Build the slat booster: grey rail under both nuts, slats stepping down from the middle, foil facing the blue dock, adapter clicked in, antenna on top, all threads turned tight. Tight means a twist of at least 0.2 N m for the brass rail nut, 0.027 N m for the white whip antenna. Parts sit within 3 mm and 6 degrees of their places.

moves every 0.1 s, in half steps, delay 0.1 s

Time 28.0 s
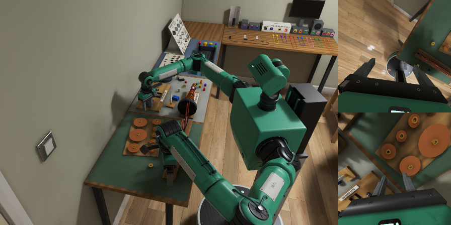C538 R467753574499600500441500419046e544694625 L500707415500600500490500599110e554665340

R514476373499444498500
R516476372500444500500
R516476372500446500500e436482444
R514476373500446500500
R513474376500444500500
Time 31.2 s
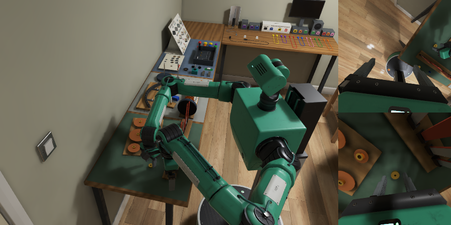C538 R476777482500600500570500428046e503705570 L502708402500600500477500597110e561668335

R503520501500500500460 L520508386500468500500e573530451
R503502501500500500460 L521508383500470500500e577528456
R503474501 L521508383497470499500e571532462
R501444502 L521508383497470499500e570532468
R499408503e498448504 L519506389498470501500
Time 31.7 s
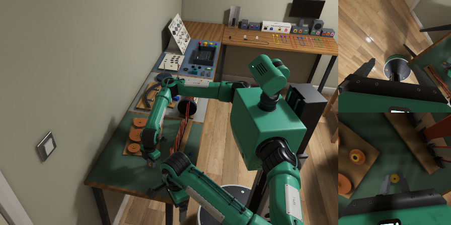C538 R476773482500600500570500428026e503704570 L506711373500600500452500588110e582676323

R501382502 L518506397498470501500
R501372502 L514504421499476498500
R502380503 L511502447499484498500
R501404504 L503500476498492501500
R502434503 L502498496
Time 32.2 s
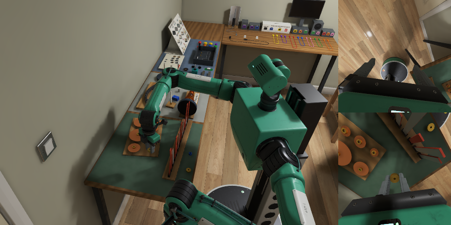C538 R476743482500600500570500428026e503688572 L509712353500600500437500577110e592682319

R501466502
hold
hold
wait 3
R502500503 L502496503
L503494505
